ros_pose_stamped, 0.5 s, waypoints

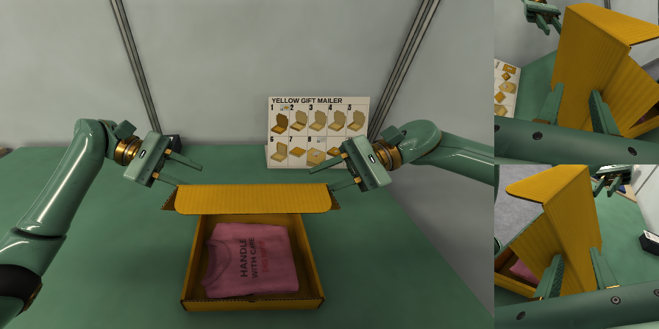R 490 -160 241, -11 91 -40, 79 32 53, 38. L 497 121 246, -14 -91 -39, -79 34 -52, 37. Base. Head 0 38. Camera 176 0 527, 79 0 -61, 0 -100 0
right_pose: {position: {x: 0.4899, y: -0.1600, z: 0.2409}, orientation: {x: -0.341, y: -0.763, z: -0.472, w: 0.281}}
right_gripper: {position: 0.0377}
left_pose: {position: {x: 0.4966, y: 0.1214, z: 0.2460}, orientation: {x: 0.333, y: -0.763, z: 0.467, w: 0.296}}
left_gripper: {position: 0.0367}
base: {forward: 0.0000, left: 0.0000, turn_left: 0.000}
head: {pan: 0.000, tilt: 0.658}

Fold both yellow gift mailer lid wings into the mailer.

right_pose: {position: {x: 0.5264, y: -0.1704, z: 0.2596}, orientation: {x: -0.391, y: -0.729, z: -0.450, w: 0.337}}
right_gripper: {position: 0.0380}
left_pose: {position: {x: 0.5338, y: 0.1309, z: 0.2574}, orientation: {x: 0.376, y: -0.737, z: 0.440, w: 0.349}}
left_gripper: {position: 0.0380}
base: {forward: 0.0001, left: 0.0000, turn_left: 0.000}
